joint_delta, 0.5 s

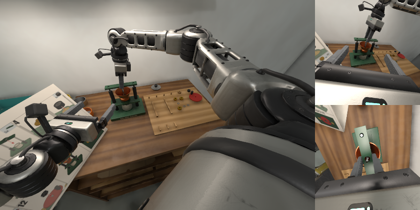R joints 96 41 -96 69 -80 81 -35, 567 -252 192, 8 15 -99, 89 -46 0, 28. L joints 84 29 -106 124 -13 -47 -81, 431 -88 241, 63 -76 -17, -77 -64 0, 106. Torso joints 403. Base. Head -44 44. Camera 99 -57 500, 52 -50 -69, -70 -72 0

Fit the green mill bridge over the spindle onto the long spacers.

R489500498501496488500490 B500500500
